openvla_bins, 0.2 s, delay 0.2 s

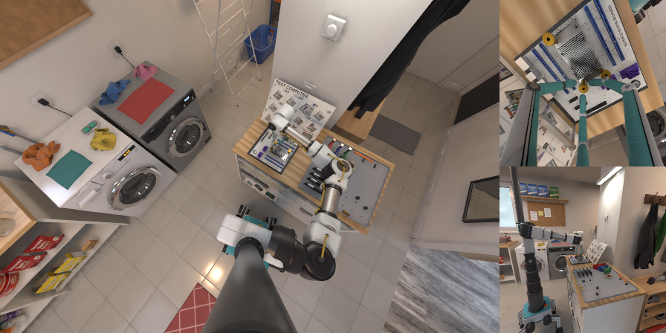R 175 -162 1112, 0 35 93, -99 -13 4, 30, tips 0 -22 199, 18 10 200, -19 11 199. Base. Camera 1063, 0 -36 -93

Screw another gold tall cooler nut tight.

128 128 128 129 98 50 44 128 128 128 128 128 128 128 128 128 128 128 128
